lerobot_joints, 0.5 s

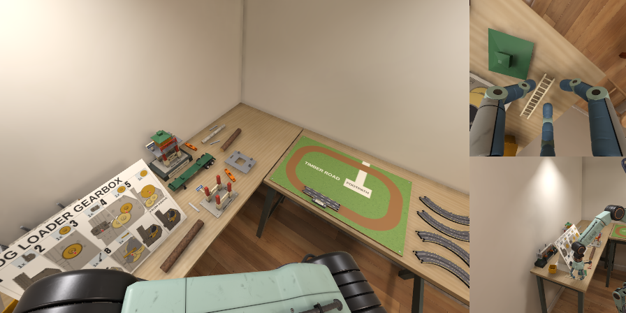R joints -73 56 73 -9 50 -42, 154 598 36, 0 0 -100, -52 86 0, 45, tips 0 -31 147, 27 16 147, -26 15 146. Torso joints 289. Base. Camera 42 173 719, 59 -31 -74, -46 -89 0
{"j1.pos": -73.4, "j2.pos": 55.8, "j3.pos": 72.8, "j4.pos": -8.7, "j5.pos": 49.9, "j6.pos": -42.2, "grip.pos": 32, "thumb_x.pos": 0.0, "thumb_y.pos": -30.7, "thumb_z.pos": 146.9, "index_x.pos": 26.6, "index_y.pos": 15.6, "index_z.pos": 146.6, "middle_x.pos": -26.4, "middle_y.pos": 15.2, "middle_z.pos": 146.3, "t1.pos": 289.0, "forward.pos": 0.0, "left.pos": 0.0, "turn_left.pos": 0.0}

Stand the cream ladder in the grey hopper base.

{"j1.pos": -73.3, "j2.pos": 57.5, "j3.pos": 73.3, "j4.pos": -9.0, "j5.pos": 47.7, "j6.pos": -41.9, "grip.pos": 32, "thumb_x.pos": 0.0, "thumb_y.pos": -30.6, "thumb_z.pos": 146.8, "index_x.pos": 26.6, "index_y.pos": 15.8, "index_z.pos": 146.5, "middle_x.pos": -26.4, "middle_y.pos": 15.3, "middle_z.pos": 146.2, "t1.pos": 288.9, "forward.pos": 0.1, "left.pos": 0.0, "turn_left.pos": 0.0}
